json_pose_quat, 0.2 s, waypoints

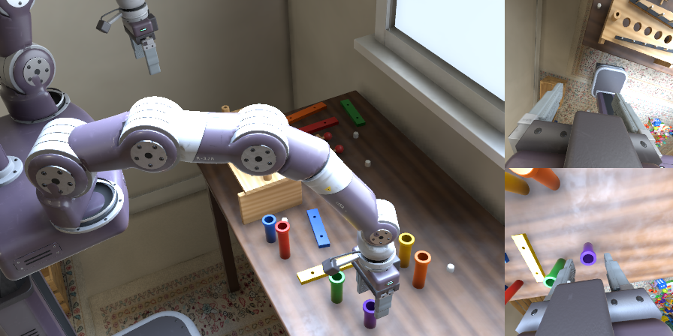R 483 -448 812, 0 0 -100, -13 -99 0, 56. L 343 313 1064, 0 0 -100, 0 -100 0, 94. Base. Camera 36 -942 1743, 31 69 -65, 87 -48 -10
{"right": {"position": [0.483, -0.448, 0.812], "rotation": [0.002, 0.998, -0.065, 0.000], "gripper": 0.056}, "left": {"position": [0.343, 0.313, 1.064], "rotation": [0.001, 1.000, 0.000, 0.001], "gripper": 0.094}, "base": [0.000, 0.000, 0.000]}

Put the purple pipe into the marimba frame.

{"right": {"position": [0.484, -0.447, 0.797]}, "left": {"rotation": [0.000, 1.000, 0.000, 0.001]}}
